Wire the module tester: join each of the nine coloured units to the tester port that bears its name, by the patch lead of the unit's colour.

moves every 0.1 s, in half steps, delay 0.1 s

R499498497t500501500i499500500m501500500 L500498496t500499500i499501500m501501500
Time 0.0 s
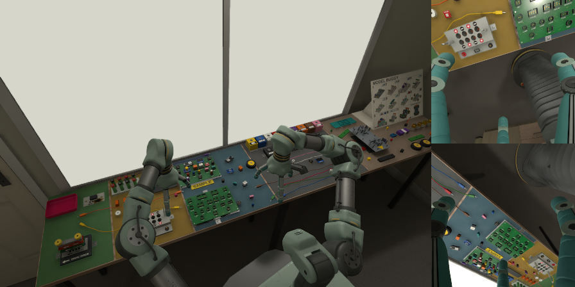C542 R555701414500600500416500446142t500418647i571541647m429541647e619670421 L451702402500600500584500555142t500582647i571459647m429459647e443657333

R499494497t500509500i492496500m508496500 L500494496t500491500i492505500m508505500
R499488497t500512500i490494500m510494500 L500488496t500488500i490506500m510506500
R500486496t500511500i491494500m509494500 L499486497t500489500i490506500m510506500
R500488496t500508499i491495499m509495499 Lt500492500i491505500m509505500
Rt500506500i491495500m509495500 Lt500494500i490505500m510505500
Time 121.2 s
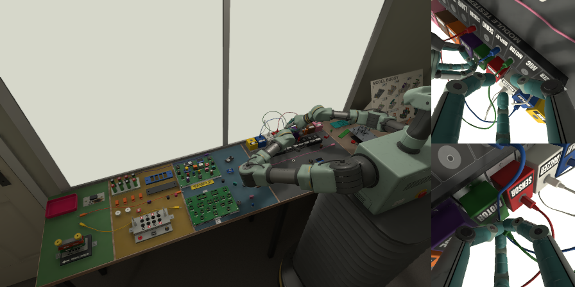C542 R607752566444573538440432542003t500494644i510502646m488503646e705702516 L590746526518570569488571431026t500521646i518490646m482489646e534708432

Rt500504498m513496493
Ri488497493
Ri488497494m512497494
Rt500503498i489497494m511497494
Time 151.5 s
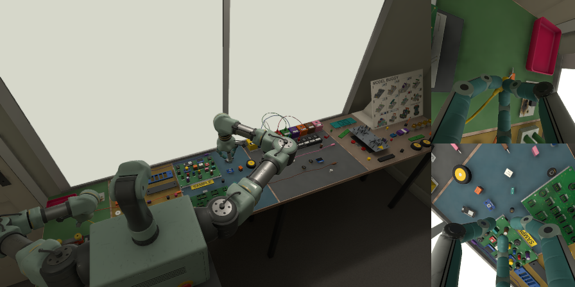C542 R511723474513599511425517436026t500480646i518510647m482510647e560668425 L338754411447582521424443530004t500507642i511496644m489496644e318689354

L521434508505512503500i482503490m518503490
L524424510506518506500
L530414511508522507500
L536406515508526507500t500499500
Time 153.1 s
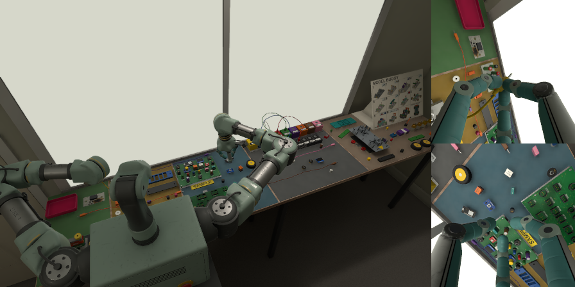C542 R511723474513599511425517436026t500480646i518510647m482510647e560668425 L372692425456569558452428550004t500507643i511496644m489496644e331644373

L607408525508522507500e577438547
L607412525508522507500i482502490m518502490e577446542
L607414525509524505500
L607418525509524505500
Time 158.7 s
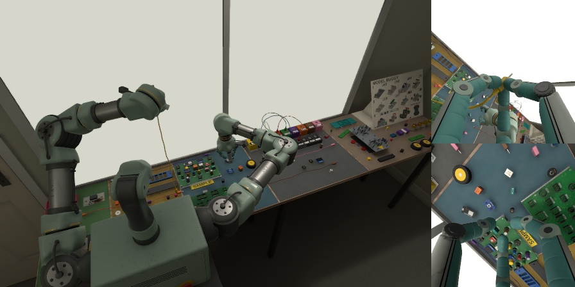C542 R511723474513599511425517436026t500480646i518510647m482510647e560668425 L443621443484553583490415552006t500509643i511496644m489495644e386612388

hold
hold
Li482502491
hold
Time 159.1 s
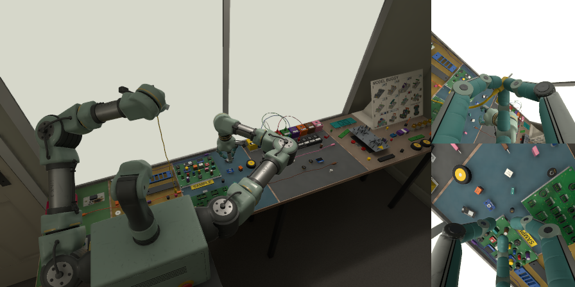C542 R511723474513599511425517436026t500480646i518510647m482510647e560668425 L443621443484553583490415552006t500509643i511496644m489495644e386612388

hold
Li481502490m519503489
hold
hold
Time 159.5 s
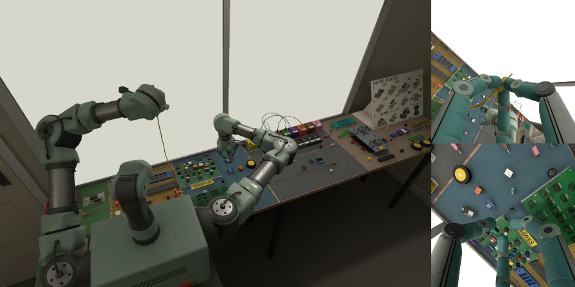C542 R511723474513599511425517436026t500480646i518510647m482510647e560668425 L443621443484553583490415552006t500509643i511496644m490495644e386612388

Li482502491m518502490
hold
hold
Li481502490m518503490
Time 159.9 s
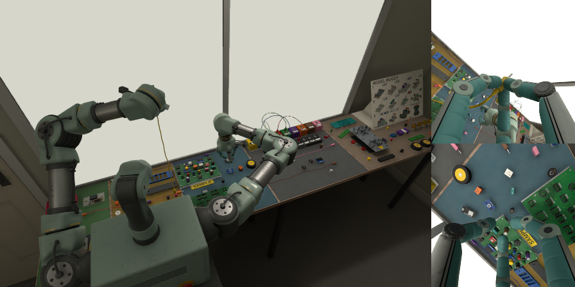C542 R511723474513599511425517436026t500480646i518510647m482510647e560668425 L443621443484553583490415552006t500509643i511496644m490495644e386612388

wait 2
L497498493
hold
L496498495500502500500
L496496495500506500500
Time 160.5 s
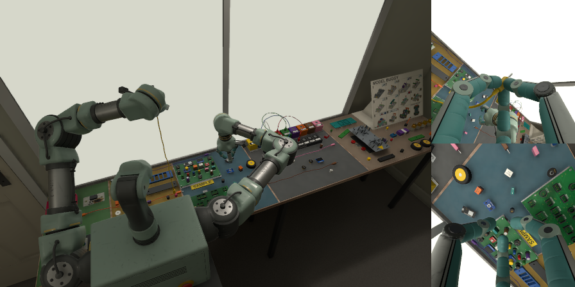C542 R511723474513599511425517436026t500480646i518510647m482510647e560668425 L443621443484553583490415552006t500509643i511496644m490495644e386612388

L496496495500512500500
L496496495500514500500e487534522
L496498495500512500500
L496498495500508500500
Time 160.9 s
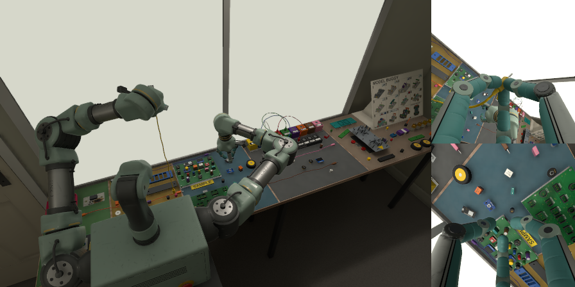C542 R511723474513599511425517436026t500480646i518510647m482510647e560668425 L442621443489553584493415552006t500509643i511496644m490495644e384614390

L498498496
hold
hold
hold
hold
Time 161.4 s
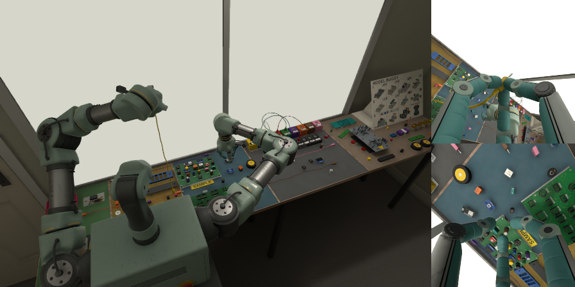C542 R511723474513599511425517436026t500480646i518510647m482510647e560668425 L442621443491553584494415553006t500509643i511496644m490495644e383616391

hold
B500499500
B500495500
B499490500
B499484500
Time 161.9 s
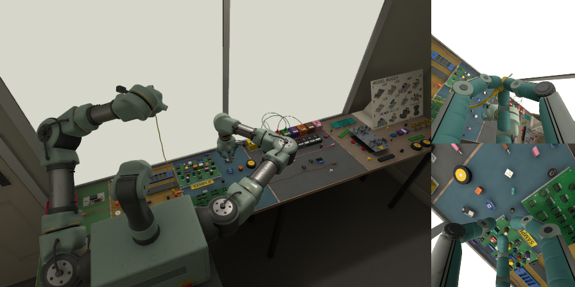C542 R512723474513599511425517436026t500480646i518510647m482510647e561668426 L442621443491553584494415553006t500509643i511496644m490495644e383616391

B498479500
B498473499
B498468499
B498463499
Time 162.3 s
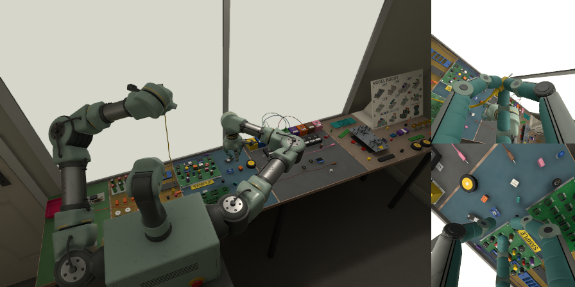C542 R521723476513599511425517436026t500480646i518510647m482510647e569668427 L452621446491553584494415553006t500509643i511496644m490495644e391616394

B498459500
B497454499
B497450499
B496447499
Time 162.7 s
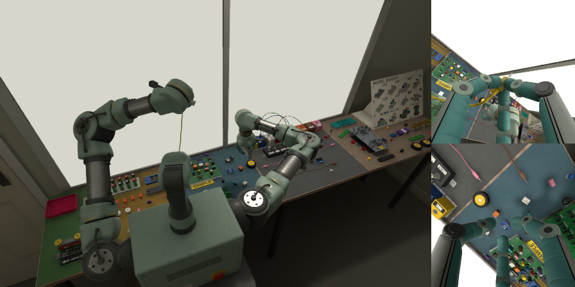C542 R537723481513599511425517436026t500480646i518510647m482510647e584668432 L468622451491553584494415553006t500509643i511496644m490495644e407617398

B496444499
B496441499
B496438499
B496436499
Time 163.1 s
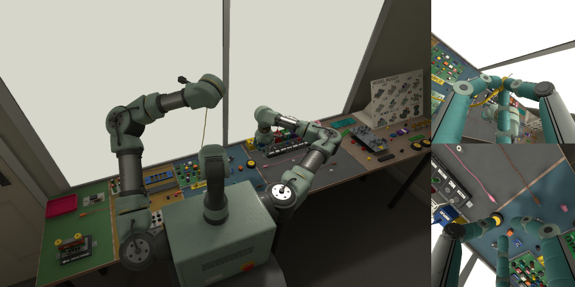C542 R560723487513599511424517437026t500480646i518510647m482510647e606668438 L491621457491553584495415553006t500509643i511496644m490495644e428616405

B496435499
B496434499
B496433499
B495433499
